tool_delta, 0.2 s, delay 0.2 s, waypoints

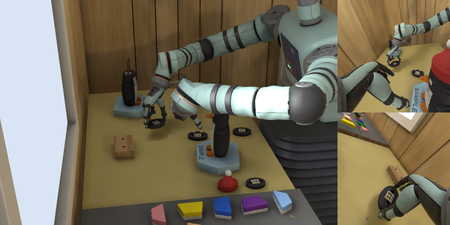R -63 752 1420, 11 98 -13, -77 0 -64, 42, tips 13 2 105, 12 76 105, 6 37 53. L 43 654 1232, 36 87 35, 69 0 -72, 44, tips 13 0 104, 13 -77 105, 5 -36 62. Base. Camera 805, -1 45 89, 100 2 0

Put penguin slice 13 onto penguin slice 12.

R486499497495500531485t500510500i501490500m500500500 L500500500500500500500t500499500i500501500m500500500 B500499500
